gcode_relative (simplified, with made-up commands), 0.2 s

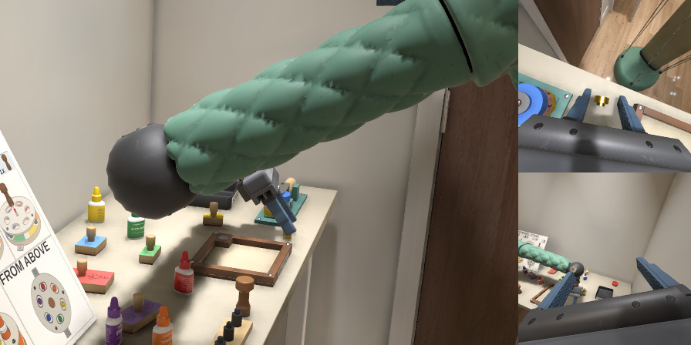R 656 -156 408, 65 76 -7, 72 -59 37, 110. L 656 66 33, -42 -40 -81, -70 72 0, 48. Base. Camera -376 1158 580, 69 -67 -29, -68 -73 7

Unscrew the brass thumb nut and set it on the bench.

T2 G91 G1 X-0.9 Y-1.2 Z2.8 A8.8 B-9.0 C-0.7 S48.2
